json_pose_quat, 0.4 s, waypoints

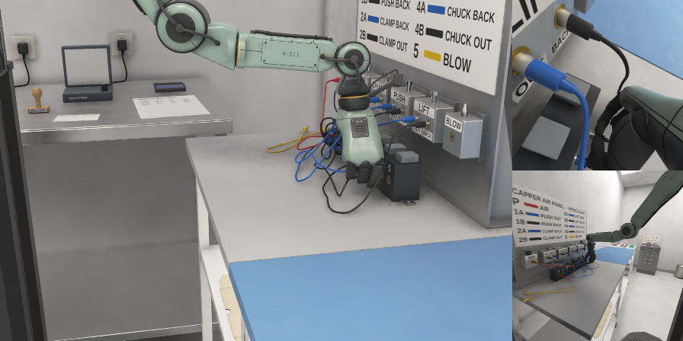R 677 -121 33, 16 46 -87, -11 -87 -48, 0, tips 22 43 129, 26 67 131, 8 55 74, -14 52 66. Base. Camera 219 -1326 477, 17 93 -32, 98 -18 -1
{"arm": {"position": [0.677, -0.121, 0.033], "rotation": [0.245, -0.964, 0.073, -0.066], "gripper": 0.000, "thumb": [0.022, 0.043, 0.129], "index": [0.026, 0.067, 0.131], "middle": [0.008, 0.055, 0.074], "ring": [-0.014, 0.052, 0.066]}, "base": [0.000, 0.000, 0.000]}

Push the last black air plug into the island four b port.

{"arm": {"position": [0.686, -0.120, 0.033], "rotation": [0.245, -0.964, 0.078, -0.068], "thumb": [0.024, 0.054, 0.123], "index": [0.027, 0.056, 0.124], "middle": [0.008, 0.054, 0.075], "ring": [-0.014, 0.052, 0.067]}}
